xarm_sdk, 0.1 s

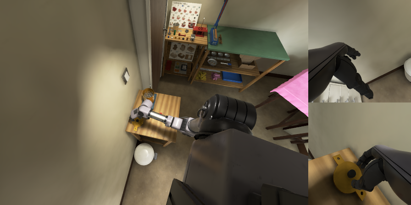R 431 -254 67, -1 0 -100, 81 59 -1, 44, tips 15 17 124, 23 76 125, 5 76 125, -11 40 66, -27 38 59. L 170 295 165, 0 0 -100, -97 -25 0, 96, tips 15 12 123, 26 -105 124, 5 -106 125, -16 -106 122, -40 -102 103. Base. Head -67 63. Camera 184 -58 944, 17 -41 -89, -92 -39 0
right.set_servo_cartesian([431.2, -254.0, 67.4, -179.7, -0.2, 126.1])
right.set_gripper_position(389)
right.move_thumb(14.9, 17.5, 124.2)
right.move_index(23.1, 76.4, 125.4)
right.move_middle(5.0, 76.3, 125.1)
right.move_ring(-11.3, 40.0, 65.6)
right.move_little(-27.1, 37.7, 59.2)
left.set_servo_cartesian([169.8, 295.1, 165.0, -179.9, 0.2, -75.8])
left.set_gripper_position(850)
left.move_thumb(15.0, 12.0, 123.1)
left.move_index(25.9, -105.4, 124.4)
left.move_middle(5.0, -106.2, 125.3)
left.move_ring(-16.1, -106.3, 121.7)
left.move_little(-39.7, -102.0, 103.2)
base.move(0.0, 0.0, 0.0)
head.move(-67.1, 63.4)

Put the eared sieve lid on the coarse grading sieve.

right.set_servo_cartesian([428.5, -247.6, 60.4, -179.6, 0.0, 126.1])
right.move_thumb(14.9, 17.6, 124.2)
right.move_index(23.2, 76.4, 125.4)
right.move_middle(5.0, 75.7, 125.2)
right.move_ring(-11.5, 40.1, 65.3)
right.move_little(-27.5, 38.1, 58.6)
left.set_servo_cartesian([169.9, 294.8, 165.0, -179.9, 0.1, -75.8])
base.move(0.0, -0.1, 0.0)
